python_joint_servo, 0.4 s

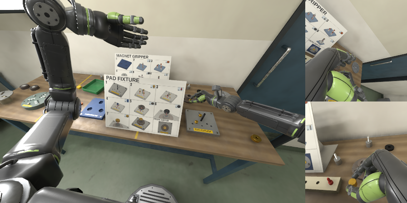R joints 85 49 -104 87 69 -13 80, 627 -149 983, 15 73 -66, 99 -16 4, 6, tips 18 29 124, 16 58 125, 7 44 68, -10 42 60, -21 40 54. L joints 71 32 -12 109 77 -88 115, 482 113 1373, 10 -99 -7, -90 -12 42, 96, tips 15 12 123, 21 -106 124, 4 -106 125, -13 -107 122, -28 -104 102. Torso joints 455. Base. Head 10 44. Camera 106 14 1428, 71 13 -69, 17 -98 0
right.servo_j([1.480, 0.853, -1.810, 1.522, 1.204, -0.228, 1.398])
right.gripper.move(0.006)
right.move_thumb(0.018, 0.029, 0.124)
right.move_index(0.016, 0.058, 0.125)
right.move_middle(0.007, 0.044, 0.068)
right.move_ring(-0.010, 0.042, 0.060)
right.move_little(-0.021, 0.040, 0.054)
left.servo_j([1.244, 0.561, -0.204, 1.906, 1.348, -1.531, 2.004])
left.gripper.move(0.096)
left.move_thumb(0.015, 0.012, 0.123)
left.move_index(0.021, -0.106, 0.124)
left.move_middle(0.004, -0.106, 0.125)
left.move_ring(-0.013, -0.107, 0.122)
left.move_little(-0.028, -0.104, 0.102)
torso.move(0.455)
base.move(0.000, 0.000, 0.000)
head.move(0.175, 0.760)

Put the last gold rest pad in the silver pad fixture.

right.servo_j([1.236, 1.040, -1.523, 1.735, 0.741, -0.400, 1.764])
right.gripper.move(0.000)
right.move_thumb(0.018, 0.035, 0.123)
right.move_index(0.017, 0.054, 0.124)
right.move_middle(0.007, 0.043, 0.068)
right.move_ring(-0.010, 0.041, 0.060)
left.servo_j([1.244, 0.560, -0.204, 1.908, 1.348, -1.531, 2.006])
torso.move(0.456)
